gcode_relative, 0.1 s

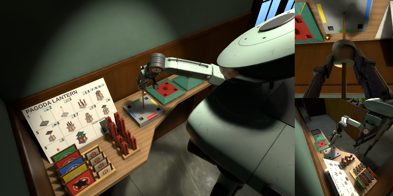R 730 -149 237, 59 -13 -80, 21 98 0, 40. Base. Camera 56 422 889, 56 -50 -66, -69 -73 -4

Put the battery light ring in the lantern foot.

G91 G1 X0.2 Y-0.1 Z-21.2 A0.0 B0.0 C0.0 S28.1
